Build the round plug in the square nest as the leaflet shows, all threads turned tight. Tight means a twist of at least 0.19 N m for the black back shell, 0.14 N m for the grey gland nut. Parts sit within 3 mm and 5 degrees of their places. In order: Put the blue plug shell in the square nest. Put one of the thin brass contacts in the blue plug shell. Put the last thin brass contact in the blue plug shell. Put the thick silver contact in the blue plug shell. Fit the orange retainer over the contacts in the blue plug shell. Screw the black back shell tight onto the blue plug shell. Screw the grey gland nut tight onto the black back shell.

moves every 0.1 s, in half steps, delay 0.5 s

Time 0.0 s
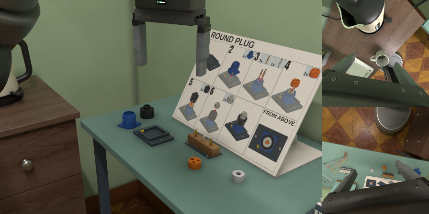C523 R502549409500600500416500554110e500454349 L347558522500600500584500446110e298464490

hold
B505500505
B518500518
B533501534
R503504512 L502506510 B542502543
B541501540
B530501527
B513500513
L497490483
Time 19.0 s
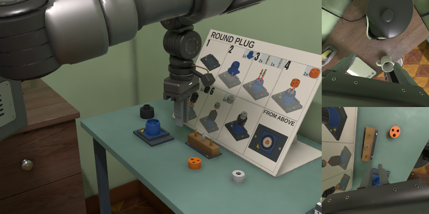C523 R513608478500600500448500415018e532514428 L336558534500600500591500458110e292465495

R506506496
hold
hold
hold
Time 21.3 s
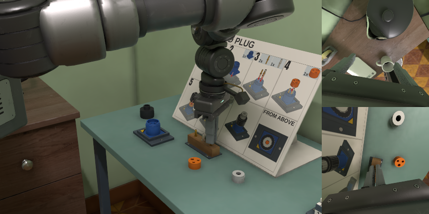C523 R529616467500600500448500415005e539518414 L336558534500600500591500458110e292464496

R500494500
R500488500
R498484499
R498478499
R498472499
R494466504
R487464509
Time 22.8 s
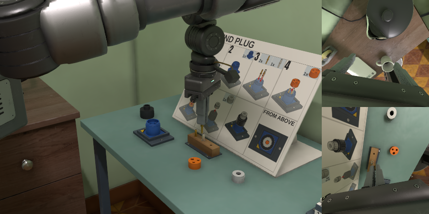C523 R519602473500600500448500415004e536510420 L336558534500600500591500458110e292464495

R433506543
R452510530e462502542
R474512517
R490514506
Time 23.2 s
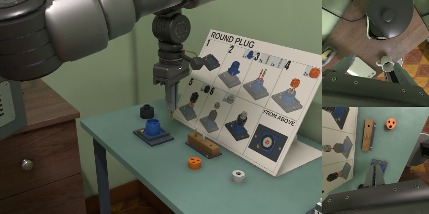C523 R502599485500600500448500415004e528508433 L336558534500600500591500458110e292465495

R497516501
R500514500
R500510500
hold
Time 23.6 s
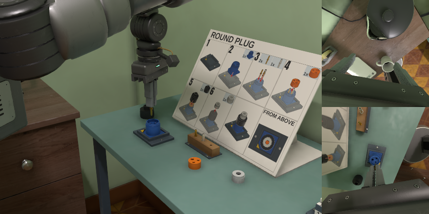C523 R489601494500600500448500415004e519509445 L336558535500600500591500458110e292465495

hold
R501500498
hold
hold
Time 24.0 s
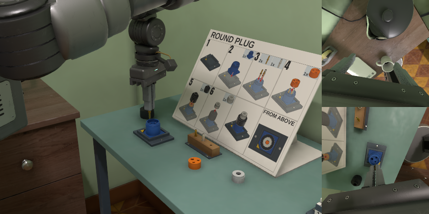C523 R489604494500600500448500415004e518511446 L336558534500600500591500458110e292464495

R500500500
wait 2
R500502500
R500506500
R500508500
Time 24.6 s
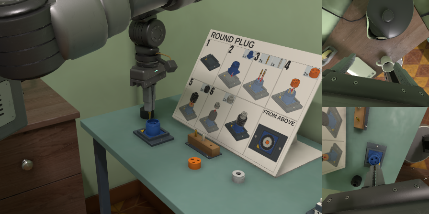C523 R489604494500600500448500415004e518511446 L336558534500600500591500458110e292464495

R500510500
R500512500
R500512500
R500512500
R501512498
R501512498
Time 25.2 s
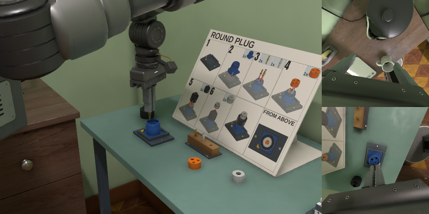C523 R489605494500600500448500415004e518512446 L336558534500600500591500458110e292464495

R500512500
R500512500
R500512500
R500512500
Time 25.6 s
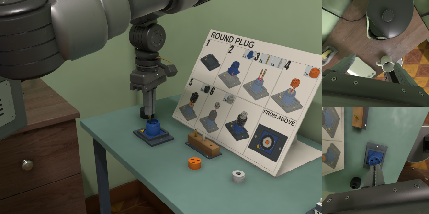C523 R489607494500600500448500415004e518513447 L336558534500600500591500458110e292464495

R500512500
R500510500
hold
hold
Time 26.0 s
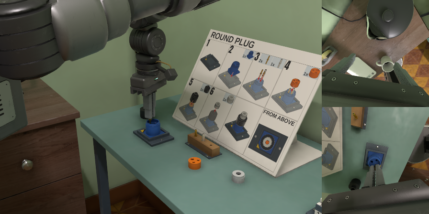C523 R489610494500600500448500415004e518515447 L336558534500600500591500458110e292464495

R500500500500500500510
R500500500500500500509
hold
hold
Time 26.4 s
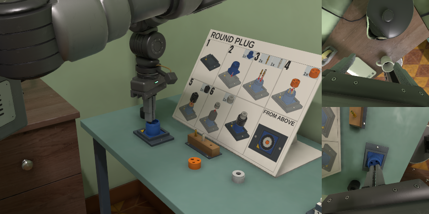C523 R489612494500600500448500415004e518517447 L336558534500600500591500458110e292464495

hold
hold
hold
R500496500
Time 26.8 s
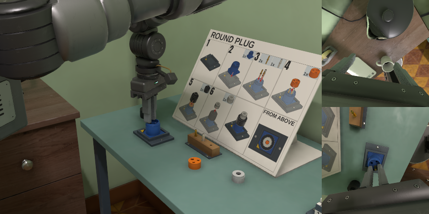C523 R489612494500600500448500415013e518517447 L336558534500600500591500458110e292464495

R501490498
R501486498
R503482499
R505480498
R520480490
R540486481500500500505
R565492471
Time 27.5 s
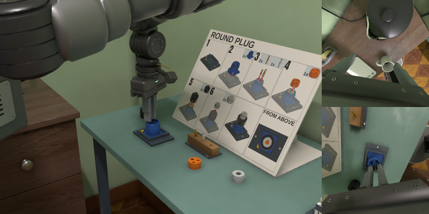C523 R489611494500600500448500415013e518516447 L336558534500600500591500458110e292464495

R584500462e543492447
R598506456
R600508457
R587510462
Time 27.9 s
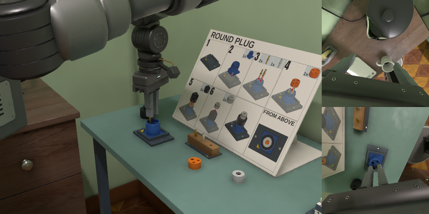C523 R491607493500600500448500415013e519514446 L336559535500600500591500458110e292464495

R567512470
R540512481
R522510491
R508508497
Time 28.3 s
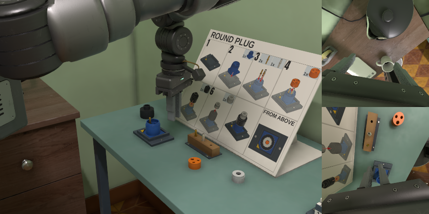C523 R508608485500600500448500415018e527513435 L336558534500600500591500458110e292464495

hold
hold
hold
hold
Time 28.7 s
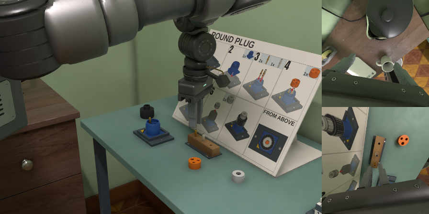C523 R520610480500600500448500415018e533515426 L336558534500600500591500458110e292464495

R500504500
R500508500
R500516500
R499522502
R499522502
R499516502
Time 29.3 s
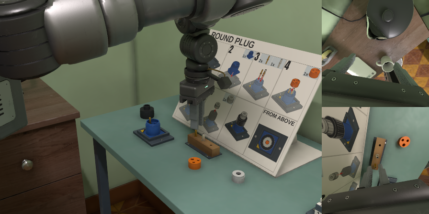C523 R521611480500600500448500415018e533515426 L336558534500600500591500458110e292464495

hold
hold
hold
R501500498500500500482
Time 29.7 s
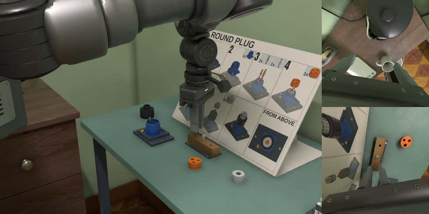C523 R521614480500600500448500415018e533518427 L336558534500600500591500458110e292464495

hold
hold
hold
hold
hold
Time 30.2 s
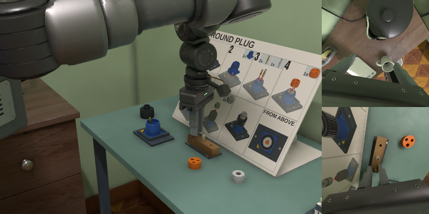C523 R520616480500600500448500415018e533518427 L336558534500600500591500458110e292464495

hold
hold
R500496500
R500494500
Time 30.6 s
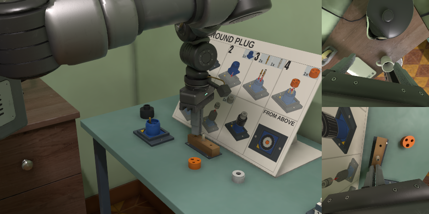C523 R521616480500600500448500415004e533518427 L336558534500600500591500458110e292464495

R500488500
R500484500
R500478500e498482499
R500474500e499480497
R495468502e495474502
R487466505e493478506
R471464510
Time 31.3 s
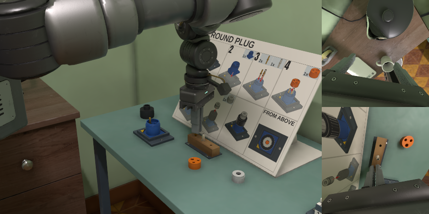C523 R521614480500600500448500415004e533518427 L336558534500600500591500458110e292464495

R450462516
R426464525
R409470532
R404480534
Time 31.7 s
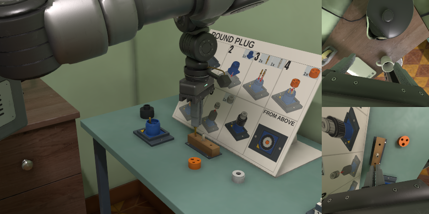C523 R520608480500600500448500415004e533513427 L336558534500600500591500458110e292465495

R412490531
R432502523e463496545
R455508516
R477512507
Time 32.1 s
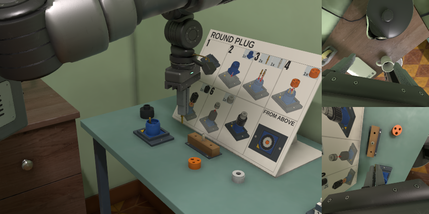C523 R509602484500600500448500415004e530510430 L336558534500600500591500458110e292464495

R490516502
R497516501
R500512500
R500508500
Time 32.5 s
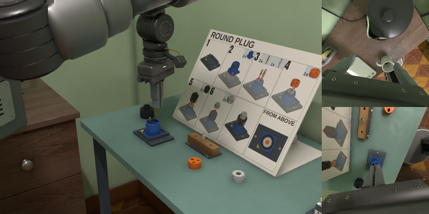C523 R493600490500600500448500415004e522509441 L336558535500600500591500458110e292464495

R501506498
hold
hold
hold
